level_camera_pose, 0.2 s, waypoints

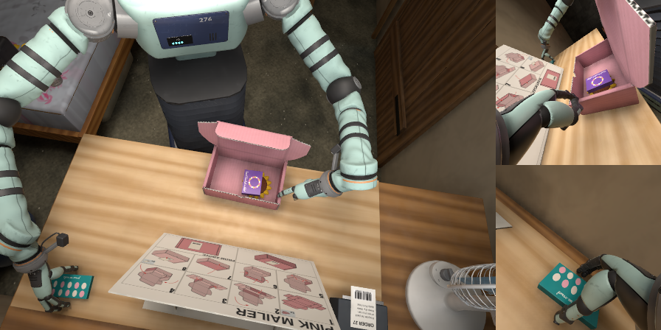R -413 826 5, 27 96 -2, -5 0 -100, 72, tips 13 -3 105, 18 81 106, 4 83 105. L 179 769 242, 1 99 14, 95 -5 31, 0, tips 28 -66 80, 24 -93 101, 5 -34 54. Base. Camera 1600, 4 92 39, 100 -5 0
R397707251527596498495500400072t500500500i500500500m500500500 L545692310501599514595495531000t500500500i500500500m500500500 B500500500

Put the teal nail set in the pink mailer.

R397707251527596499495500400052t500511499i500489499m500488500 L545693310503599514595493531000i498504501
